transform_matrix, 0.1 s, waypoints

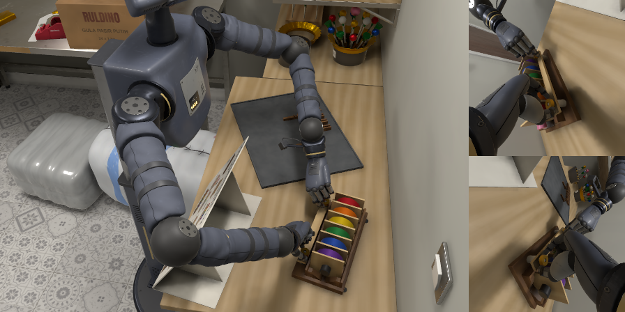R 475 -179 77, 43 11 -90, -27 96 -1, 16, tips 13 23 124, 18 65 125, 7 44 70, -10 40 62, -21 40 56. L 497 19 77, 43 0 -90, 1 100 0, 12, tips 16 -28 124, 15 -67 125, 6 -43 70, -10 -40 62, -21 -40 56. Base. Camera 569 -931 1170, -25 67 -69, 95 31 -4
right matrix: -0.863 -0.267 0.429 0.475 -0.243 0.964 0.111 -0.179 -0.443 -0.008 -0.896 0.077; gripper: 0.016; thumb: 0.013 0.023 0.124; index: 0.018 0.065 0.125; middle: 0.007 0.044 0.070; ring: -0.010 0.040 0.062; little: -0.021 0.040 0.056
left matrix: -0.902 0.012 0.431 0.497 0.013 1.000 -0.002 0.019 -0.431 0.003 -0.902 0.077; gripper: 0.012; thumb: 0.016 -0.028 0.124; index: 0.015 -0.067 0.125; middle: 0.006 -0.043 0.070; ring: -0.010 -0.040 0.062; little: -0.021 -0.040 0.056
base: 0.000 0.000 0.000

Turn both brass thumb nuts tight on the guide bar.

right matrix: -0.754 -0.537 0.377 0.476 -0.484 0.844 0.232 -0.179 -0.443 -0.008 -0.896 0.078; gripper: 0.012; thumb: 0.015 0.026 0.125; index: 0.016 0.062 0.126; middle: 0.006 0.044 0.075; ring: -0.010 0.040 0.066; little: -0.021 0.039 0.060
left matrix: -0.866 -0.272 0.421 0.499 -0.246 0.962 0.116 0.021 -0.436 -0.003 -0.900 0.077; gripper: 0.003; thumb: 0.015 -0.036 0.123; index: 0.016 -0.058 0.123; middle: 0.006 -0.043 0.073; ring: -0.010 -0.040 0.065; little: -0.021 -0.039 0.059
